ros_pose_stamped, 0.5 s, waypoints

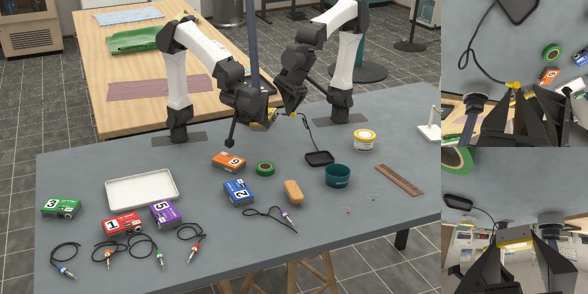R 219 -46 106, -46 65 -60, -70 -69 -22, 60. L 221 57 141, -11 -42 -90, 64 -72 26, 11. Camera 1529 -363 831, -85 12 -51, 17 99 -4
right_pose: {position: {x: 0.2190, y: -0.0464, z: 0.1057}, orientation: {x: -0.843, y: 0.301, z: 0.364, w: 0.258}}
right_gripper: {position: 0.0597}
left_pose: {position: {x: 0.2211, y: 0.0570, z: 0.1414}, orientation: {x: 0.919, y: 0.325, z: -0.124, w: 0.184}}
left_gripper: {position: 0.0113}

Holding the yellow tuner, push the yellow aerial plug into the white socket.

right_pose: {position: {x: 0.2189, y: -0.0473, z: 0.1051}, orientation: {x: -0.844, y: 0.302, z: 0.363, w: 0.255}}
right_gripper: {position: 0.0497}
left_pose: {position: {x: 0.2106, y: 0.0449, z: 0.1361}, orientation: {x: 0.918, y: 0.327, z: -0.125, w: 0.186}}
left_gripper: {position: 0.0013}
